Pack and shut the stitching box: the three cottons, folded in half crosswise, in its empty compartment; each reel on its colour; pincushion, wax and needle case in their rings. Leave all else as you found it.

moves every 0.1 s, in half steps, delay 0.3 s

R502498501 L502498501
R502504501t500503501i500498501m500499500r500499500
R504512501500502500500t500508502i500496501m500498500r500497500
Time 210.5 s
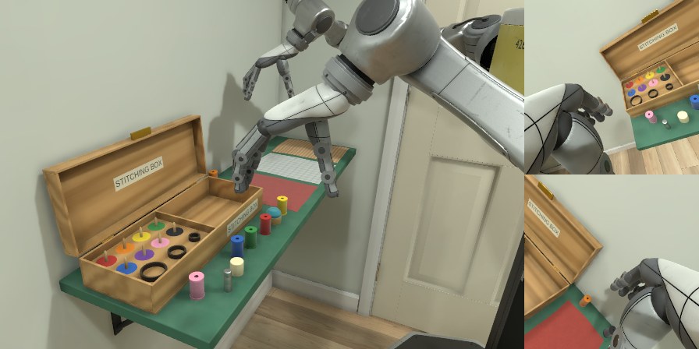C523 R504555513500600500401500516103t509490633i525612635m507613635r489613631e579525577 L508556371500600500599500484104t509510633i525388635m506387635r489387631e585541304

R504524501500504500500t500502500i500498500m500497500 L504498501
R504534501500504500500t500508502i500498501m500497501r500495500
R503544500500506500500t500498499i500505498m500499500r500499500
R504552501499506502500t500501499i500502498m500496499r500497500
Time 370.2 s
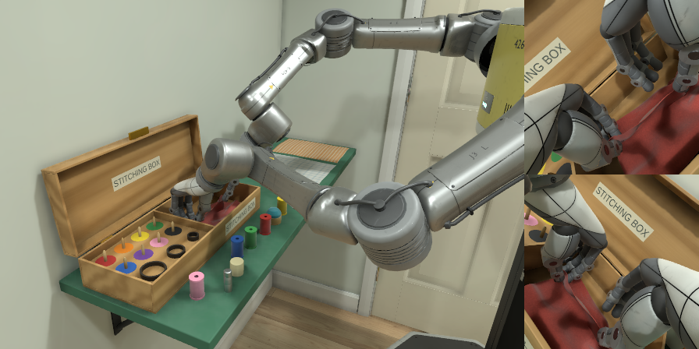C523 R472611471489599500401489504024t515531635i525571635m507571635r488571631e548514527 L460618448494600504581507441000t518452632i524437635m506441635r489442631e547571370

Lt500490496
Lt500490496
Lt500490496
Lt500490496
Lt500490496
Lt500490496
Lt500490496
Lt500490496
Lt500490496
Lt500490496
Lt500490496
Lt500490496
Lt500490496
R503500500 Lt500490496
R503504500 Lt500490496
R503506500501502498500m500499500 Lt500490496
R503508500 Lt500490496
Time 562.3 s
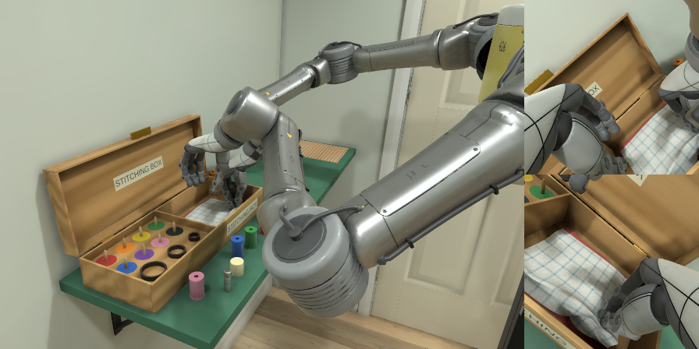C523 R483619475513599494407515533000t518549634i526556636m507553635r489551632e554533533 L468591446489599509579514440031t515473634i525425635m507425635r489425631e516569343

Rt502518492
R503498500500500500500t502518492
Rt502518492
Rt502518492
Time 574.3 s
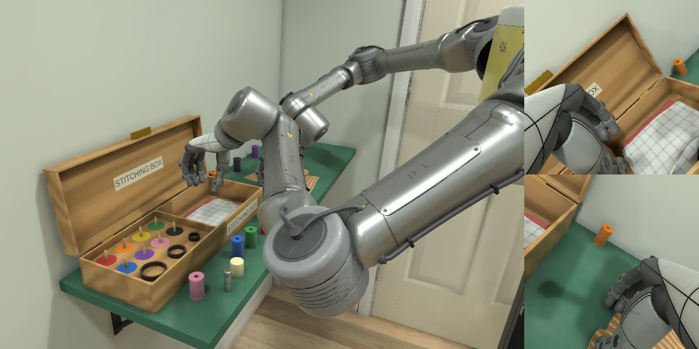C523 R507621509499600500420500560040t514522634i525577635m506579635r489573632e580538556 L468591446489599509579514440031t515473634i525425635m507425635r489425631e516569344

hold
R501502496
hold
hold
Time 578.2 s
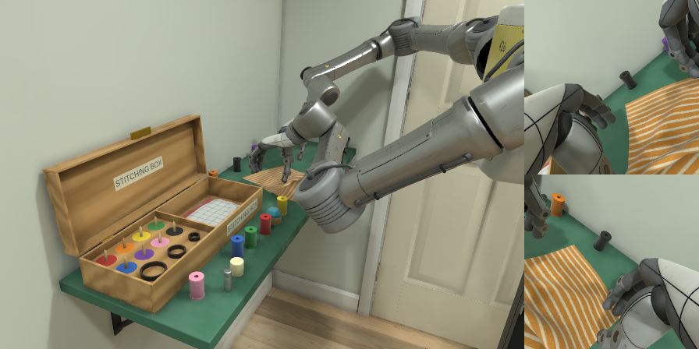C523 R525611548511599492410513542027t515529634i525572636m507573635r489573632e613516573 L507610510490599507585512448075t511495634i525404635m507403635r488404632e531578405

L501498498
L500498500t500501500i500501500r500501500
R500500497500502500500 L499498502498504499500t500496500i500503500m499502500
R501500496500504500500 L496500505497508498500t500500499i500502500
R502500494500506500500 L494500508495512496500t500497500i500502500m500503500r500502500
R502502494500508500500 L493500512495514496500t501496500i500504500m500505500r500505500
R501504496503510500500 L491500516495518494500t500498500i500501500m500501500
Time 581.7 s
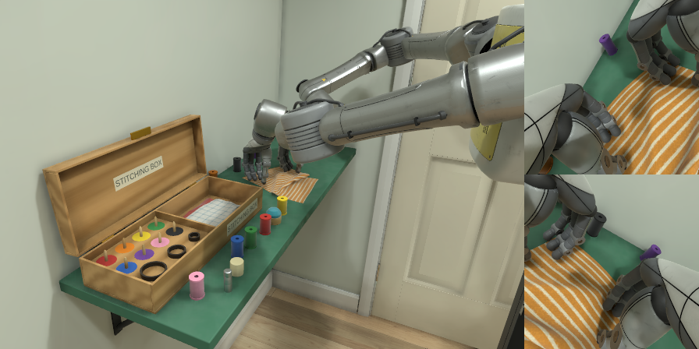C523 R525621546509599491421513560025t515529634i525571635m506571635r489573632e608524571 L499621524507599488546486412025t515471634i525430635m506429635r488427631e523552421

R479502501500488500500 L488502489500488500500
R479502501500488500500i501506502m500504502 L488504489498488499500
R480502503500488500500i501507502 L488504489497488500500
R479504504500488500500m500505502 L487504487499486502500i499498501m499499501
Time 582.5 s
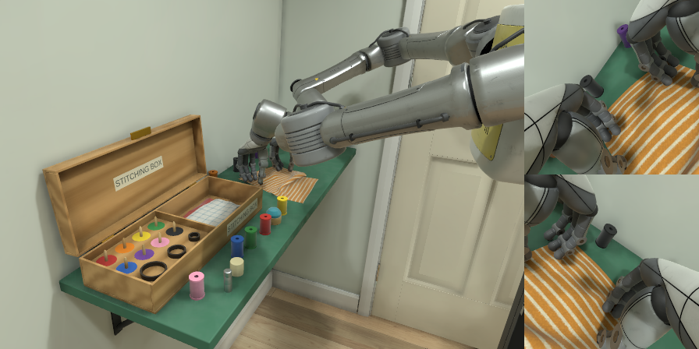C523 R517621548511599493413513547023t515529634i524568635m506569635r489573632e604525570 L495621522509599491559487420027t515471634i525428636m507428636r488427631e522554420

R480504500499490502500i502512502m501507502 L488502486499488502500
R478504499499488502500i501512502m500507502 L488502486499488502500
R477504497500488500500i501512502m500507502 L488504486498486499500
R478504499500488500500i501512502 L487504487498486499500i500497500m500501500
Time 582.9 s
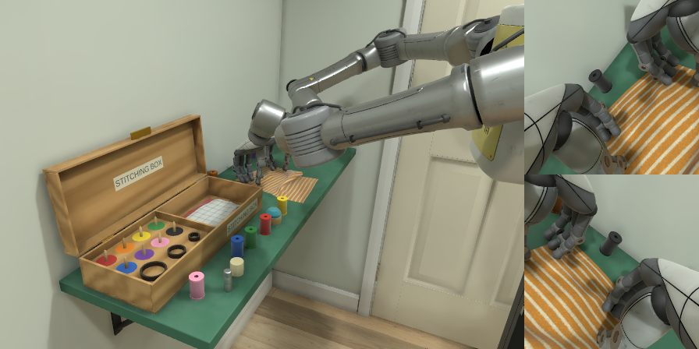C523 R513621548512599493409514540024t515529634i525569635m507571635r489573632e601525569 L493621521510599491565486425027t515471634i525428636m506427635r488427631e522554419

R480504497500488500500m500507502 L488504486499488502500
R480504497500490500500 L490502487499488502500
R481504495500490500500i502512502 L491502488497490500500
R485504496500492500500m501506502 L493504490498492499500
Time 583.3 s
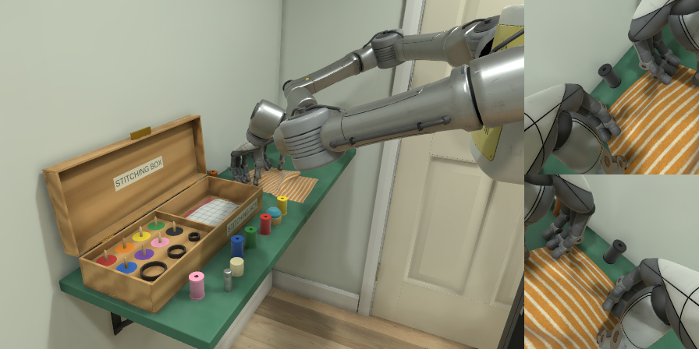C523 R509621549512599494406513532026t515529634i525571635m506572635r489573632e599526568 L491621519511599492572486432027t515471634i525428635m506428635r488427631e522555418

R491504496500494500500 L494504491
R492504497m501505502 L494502491499496502500
R495504496
Rm500504502
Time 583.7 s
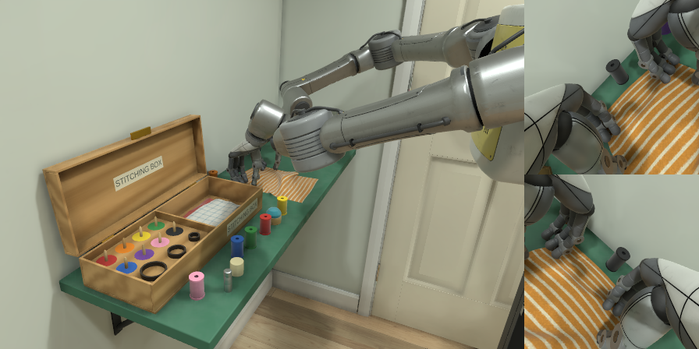C523 R506621549512599495404513526027t515529634i525572635m507573635r489573632e597527567 L490621518512599493576486436027t515471634i525427635m506428635r488427631e522555418

hold
Li499498501
Rm500503502
Ri501509501
R500500497 L498500496i499499500
R500494497i501507501 L498494496
R501488498i500505501m500503501 L499488494
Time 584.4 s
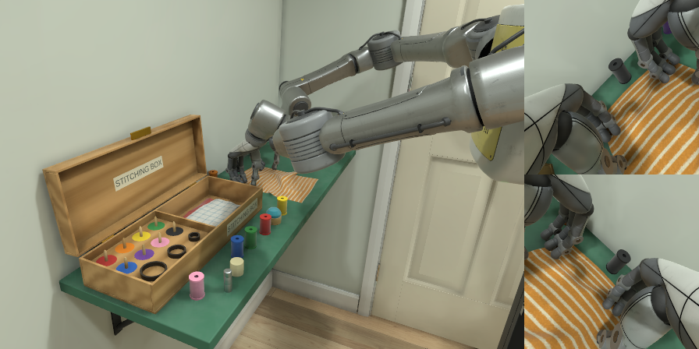C523 R505621548512599495404512525028t515529634i525574636m507573636r489573632e597527567 L489621518511599493576487437027t515471634i525427636m506428635r488427631e522555418

R502484497i500501500m500502500 L501482496i501500500
R504482495t500499500i499495499m500499499r500501500 L504482495t500501500i501500500m500499500r500499500
R505488494i499493499m500498498 L505488496
R509494492500500503500t499497500i499497499m500500498r500503500 L506492495t500503500i500498500m500497500r500497500
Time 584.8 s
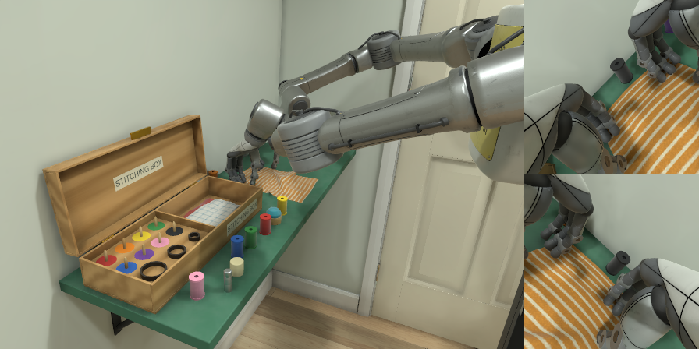C523 R504620549512599495404513525033t515529634i526581637m507576637r489573632e597526567 L489620517511599492577486437027t515471634i524427636m506428635r488427631e521555417

R510496490501500506500m500501499 L508494493502500501500
R513496487501500506500t499497500i500502500m500503500r500503500 L510496490503498502500m500498500
R517494485501502506500t499496500i500503500m500504500r500503500 L511496488503498502500t499503500i500497500m500496500r500497500
R517494485502502507500 L511494488502498504500t500502500i500498500m500498500r500498500
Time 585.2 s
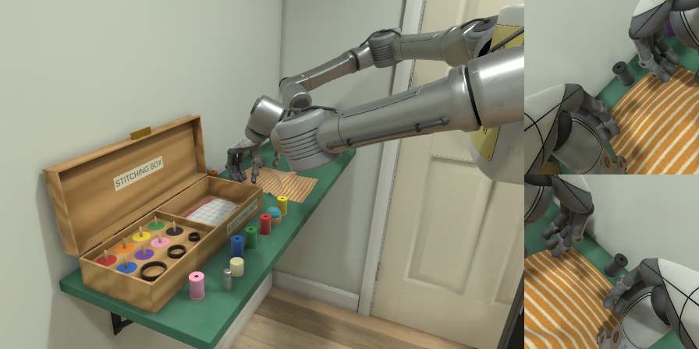C523 R505618548511599496404512525031t515527634i525575635m507575635r489575632e599525568 L490617517511599492577487437031t515473634i525426636m506426635r488425631e520555416

R517494485502502507500t499495500i500505500m500504500r500505500 L513494490t499505500i500495500m500495500r500495500
R517496485502502507500t500498500i500502500m500502500r500502500 L512496491503500502500t500502500i500498500m500499500r500499500
R518496486502500507500t499495500i500504500m500504500r500505500 L510496490503500502500t499504500i500496500m500496500r500496500
R517496485502500507500t500498500i500502500m500502500r500502500 L511494488502498504500t500501500i500499500m500499500r500499500
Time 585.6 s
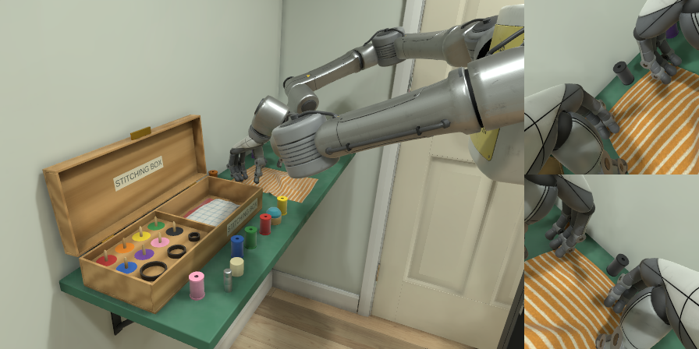C523 R508617545506600497404506526039t514523634i525578635m507579635r489579632e602524569 L492617515509599494578490438037t514476634i525423636m507422635r488422631e519556413

R515494484502502507500t499495500i500505500m500505500r500505500 L513494490t499504500i500496500m500496500r500496500
R517494485502502507500t500498500i500502500m500502500r500502500 L513496490503498502500t500502500i500499500m500499500r500499500
R518494486502502507500t499496500i500504500m500504500r500504500 L513494490t499505500i500496500m500496500r500496500
R517496485502500507500t500498500i500502500m500502500r500502500 L511494488502500504500t500501500i500499500m500499500r500499500
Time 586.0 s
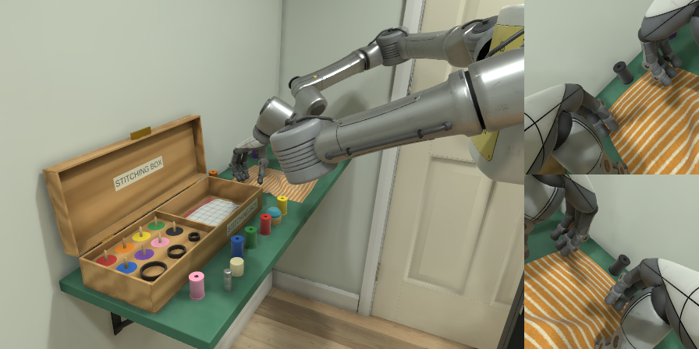C523 R511616543501600498404501527047t513519634i525583635m507583635r489584632e605524570 L494616514506600496578493438044t514479634i525419636m507419635r488418631e518558410

R515496484502500507500t499495500i500505500m500505500r500504500 L510494490502500504500t499504500i500496500m500496500r500496500
R517496485502502507500t500498500i500502500m500502500r500502500 L513496490503498502500t500501500i500498500m500498500r500498500
R517494485502502507500t499496500i500504500m500504500r500504500 L513494490503498502500t499504500i500495500m500496500r500495500
R517498485502502507500t500498500i500502500m500502500r500502500 L513494490t500502500i500499500m500499500r500499500e496498495
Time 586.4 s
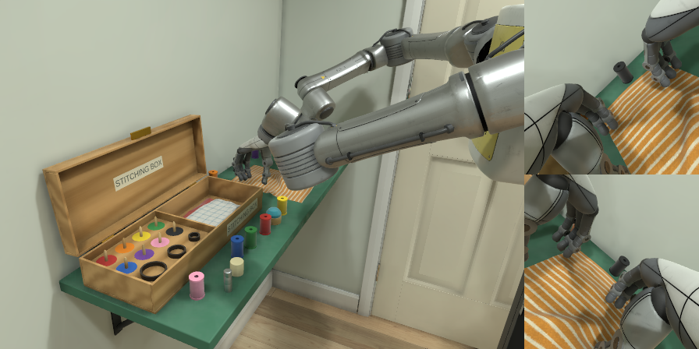C523 R514616540495600500404495527055t513515634i525587635m507587635r489588632e609525571 L496615512504600498579496439051t513483634i525416636m507416635r488415631e518560407

R515506487502500507500t499495500i500505500m500505500r500505500 L510496490500498503500t499504500i500496500m500496500r500496500
R511514488502500504500t499493500i500507500m500507500r500507500 L510496493502498504500t500502500i500498500m500498500r500498500
R509522492t499493500i500507500m500507500r500507500 L511496498t499505500i500495500m500495500r500495500
R505522494 L510496503t499507500i500493500m500493500r500493500
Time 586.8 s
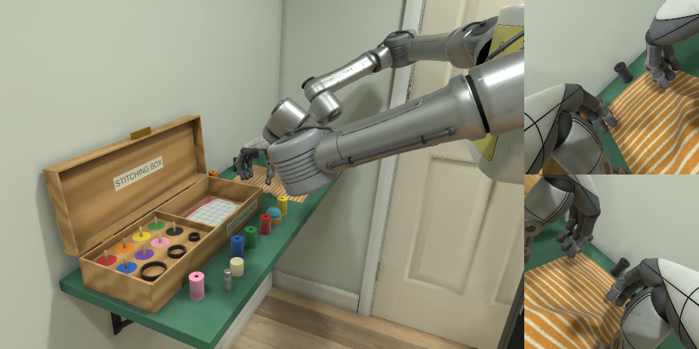C523 R517615538490599501405490529063t512511634i525591636m507591635r489591632e612527572 L498614511502600500580498440058t512486634i525412636m507412635r488411631e517560405

R502518497 L506496505t499508500i500492500m500492500r500492500
R502510497 L505498504
hold
Rt500499500
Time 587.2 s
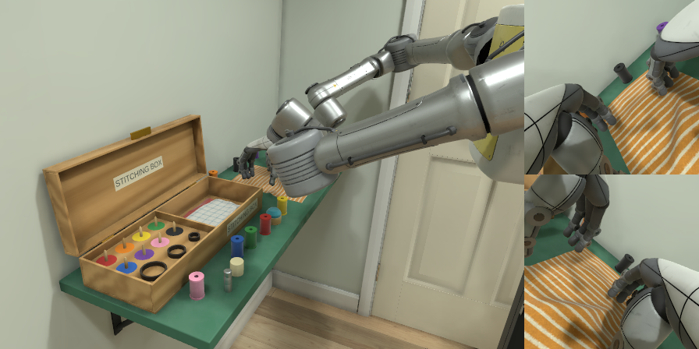C523 R518620536489599502405489529078t511504634i525598636m507599635r489599632e612530571 L500614511501600501580500440072t511493635i525405636m507405635r488404631e518561405

hold
hold
hold
Rt500498499
L501498496
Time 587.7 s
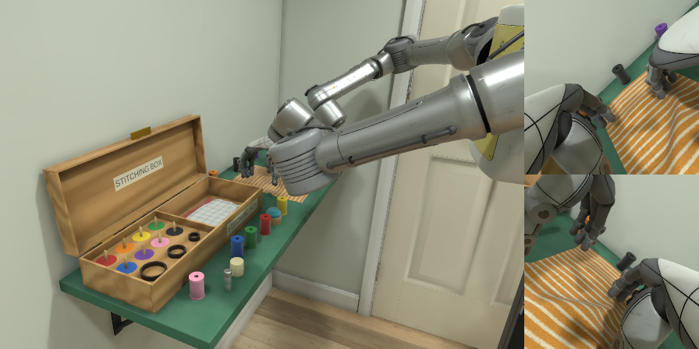C523 R518620536490599502405490529078t511504634i525599636m507599635r489599632e612530571 L500614512501600501580500440079t511497634i525401636m507401635r488401631e518561406

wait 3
Rt500498501
R505502496
R508502493 L500498497
R512502491
R513502490
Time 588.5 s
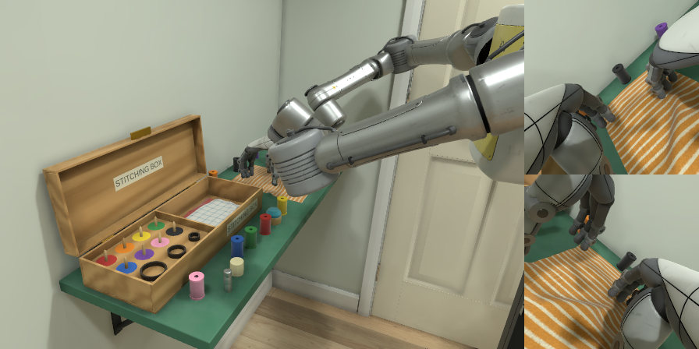C523 R518620536489599502405489529079t511503634i525599636m507599635r489599632e612530571 L500614511501600501580500440079t511497634i525401636m507401635r488401631e518561406

R516502489t499495499
R517500488t499493499
R518502489
R514502491t499494499
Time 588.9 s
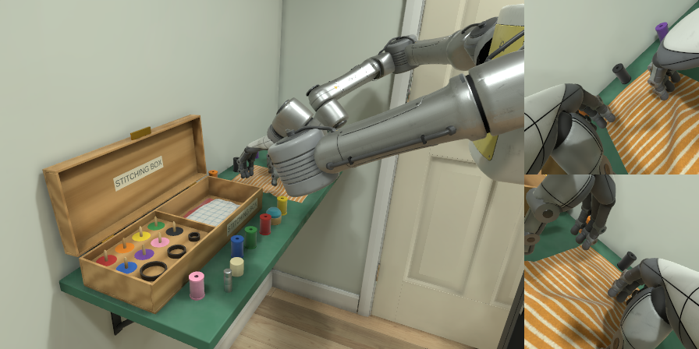C523 R520620535489599502405489528076t511506635i525599636m507599635r489599632e613530571 L500614511501600501580500440079t511497634i525401636m507401635r488401631e518561406

R514502491
R512502491t499494499
R509502494
R506502495t499493499
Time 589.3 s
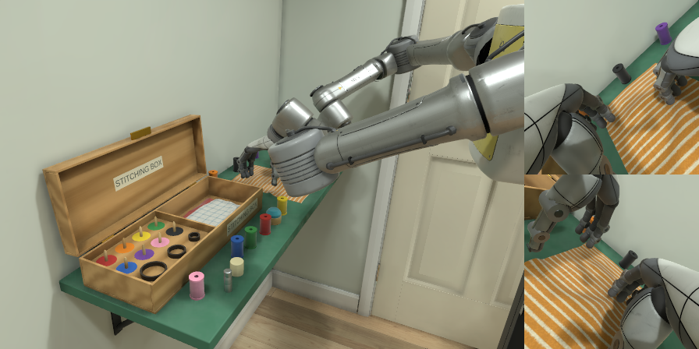C523 R523620534489599502405489528078t511504634i525599636m507599635r489599632e614530572 L500614511501600501580500440079t511497634i525401636m507401635r488401631e518561406

hold
hold
R504496498
R506488499t499493500
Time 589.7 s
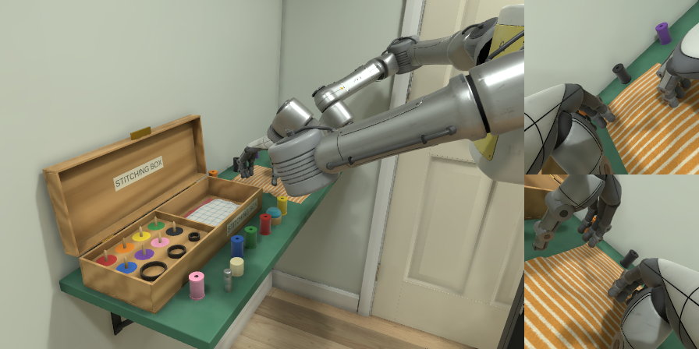C523 R524620533489599502405489529078t511504633i525599636m507599635r489599632e615530572 L500614511501600501580500440079t511497634i525401636m507401635r488401631e518561406

R503482500t499497500
R500480500t501503501
R499488502500502500500t501505501 L502500497
R495494506500504497500t501505500 L505502496502502501500
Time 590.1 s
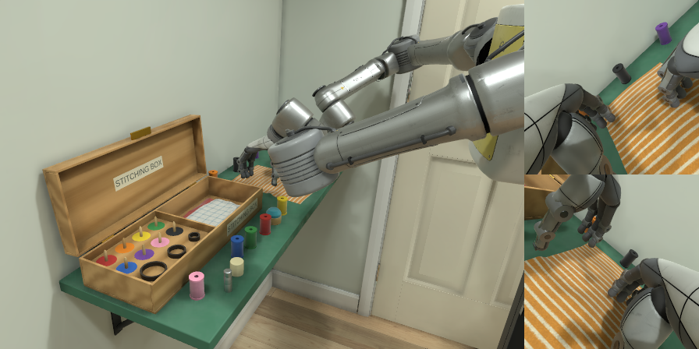C523 R524619533489599502405489529085t510497633i525599636m507599635r489599632e616529572 L500614511501600501580500440079t511497634i525401636m507401635r488401631e518561406

R490498513498506496500 L510508497502504501500
R486498515496508495500t500501500 L512510497501506498500
R484498518496510492500 L512514497501506498500
R483498519496510489500 L511516496501506498500
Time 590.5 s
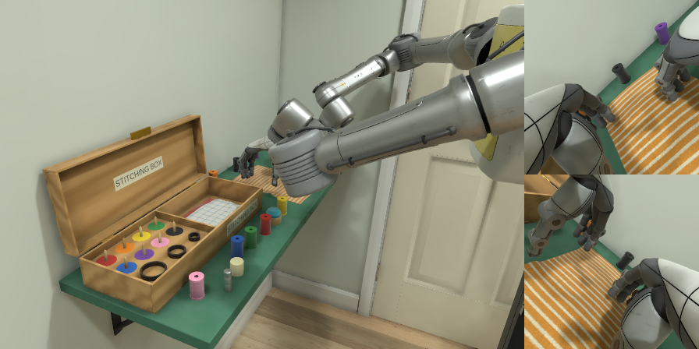C523 R523617535490600502405490531080t511503634i525599636m507599635r489599632e615528572 L501615511500600501579500439079t511497634i525401636m507401635r488401631e518562405

R486506515496508492500 L506520495
R490514510498506496500 L502520497
R498518503 L501518498
R500518500 L501512498
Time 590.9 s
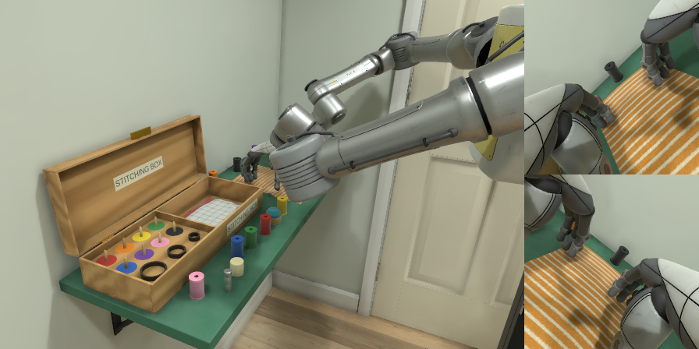C523 R520618539497600499407497537079t511503634i525599636m507599635r489599632e611527571 L503618511501600502577500436079t511497634i525401636m507401635r488401631e519564404

R502512497500500500500 L502508497
R501508498 L502510497t500500499
Lt500498500i500501500m500502501r501503500
Lt500491500i500506500m500505500r501506500
